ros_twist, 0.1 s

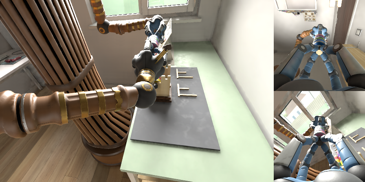R 434 -126 335, 5 100 2, 10 2 -99, 21, tips 0 -19 179, 21 0 178, 0 22 179, -20 0 179. L 440 35 338, -4 -100 -2, 71 -2 -71, 16, tips 0 17 178, 18 0 179, 0 -18 178, -18 0 179. Base. Camera 470 -690 602, -17 73 -66, 99 13 -11

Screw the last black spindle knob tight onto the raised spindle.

right_twist: {linear: {x: 0.000, y: 0.000, z: 0.000}, angular: {x: 0.01, y: 0.72, z: 0.01}}
right_gripper: {position: 0.006}
right_thumb: {thumb_x: 0.000, thumb_y: 0.000, thumb_z: 0.000}
right_index: {index_x: 0.000, index_y: 0.000, index_z: 0.000}
right_middle: {middle_x: 0.000, middle_y: 0.000, middle_z: 0.000}
right_ring: {ring_x: 0.000, ring_y: 0.000, ring_z: 0.000}
left_twist: {linear: {x: 0.000, y: 0.000, z: 0.000}, angular: {x: 0.00, y: 0.00, z: 0.00}}
left_gripper: {position: 0.001}
left_thumb: {thumb_x: 0.000, thumb_y: 0.000, thumb_z: 0.000}
left_index: {index_x: 0.000, index_y: 0.000, index_z: 0.000}
left_middle: {middle_x: 0.000, middle_y: 0.000, middle_z: 0.000}
left_ring: {ring_x: 0.000, ring_y: 0.000, ring_z: 0.000}
cmd_vel: {linear: {x: 0.000, y: 0.000}, angular: {z: 0.00}}
